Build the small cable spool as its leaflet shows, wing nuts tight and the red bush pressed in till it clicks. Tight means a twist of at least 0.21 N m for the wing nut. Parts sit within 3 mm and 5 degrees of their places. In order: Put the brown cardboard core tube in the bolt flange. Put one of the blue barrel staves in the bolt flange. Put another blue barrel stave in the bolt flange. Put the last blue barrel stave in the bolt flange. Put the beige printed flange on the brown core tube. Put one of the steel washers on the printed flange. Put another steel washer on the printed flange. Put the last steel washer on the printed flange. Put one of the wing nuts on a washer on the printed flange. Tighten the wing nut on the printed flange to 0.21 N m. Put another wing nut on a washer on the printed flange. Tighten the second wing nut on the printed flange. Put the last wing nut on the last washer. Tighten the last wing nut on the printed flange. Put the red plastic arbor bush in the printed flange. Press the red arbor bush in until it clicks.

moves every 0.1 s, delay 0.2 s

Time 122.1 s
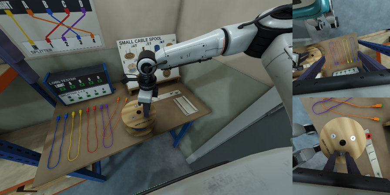C546 R500603323500600500495500600034e572515315 L422531288500600500404500472128e388483224

R500500500500442500500
R500500500500443500500e501505501
R500500500500443500500
R500500500500442500500
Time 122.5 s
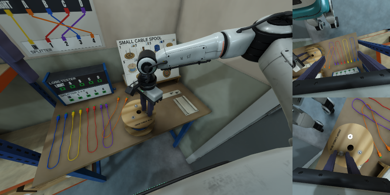C546 R500603323500600500419500559034e573518315 L422531288500600500404500472128e388483224

R500500500500442500500e500504501
R500500500500447499500
R500500500500455499500
R500500500500469500466
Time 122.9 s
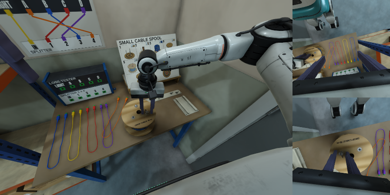C546 R500603323500600500403500476034e573520316 L422531288500600500404500472128e388483224

R500500500500487500500
R500500500500497500500
hold
hold
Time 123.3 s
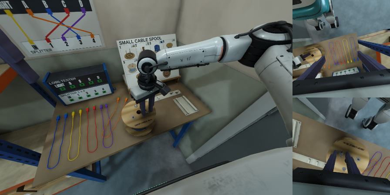C546 R500603323500600500418500442034e573521316 L422531288500600500404500472128e388483224

hold
hold
hold
R500501500500514500500
R500501500500537500500e499494499
